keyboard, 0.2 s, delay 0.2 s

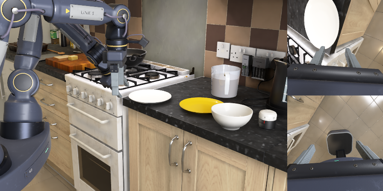R -84 294 1013, 0 100 0, -7 0 -100, 110. L -94 417 1376, 41 80 44, -48 60 -65, 54. Camera 1398, 0 31 95, 100 0 0

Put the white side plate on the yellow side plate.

L> d15 f16 s1 i3 e3 l2
